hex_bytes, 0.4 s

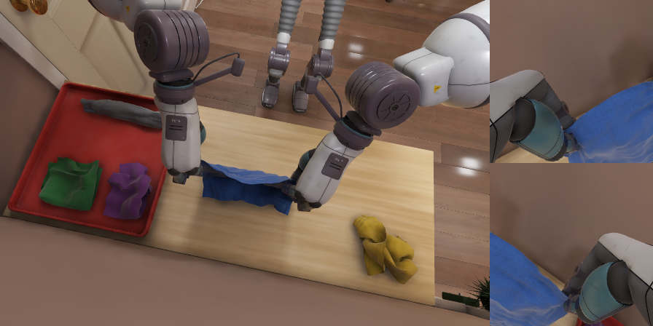R -89 547 159, -1 100 -5, -11 -5 -99, 0, tips 20 53 152, 31 64 155, 6 60 154. L 119 565 117, -21 98 1, 28 5 96, 0, tips 20 -50 153, 30 -62 155, 4 -59 153. Base. Camera 765, 3 96 29, 100 -3 0

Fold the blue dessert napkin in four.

81E6B190A76B7F07F8FFF8008008008008008008008008007E19349098867EF81EFFF800800800800800800800800800800800800
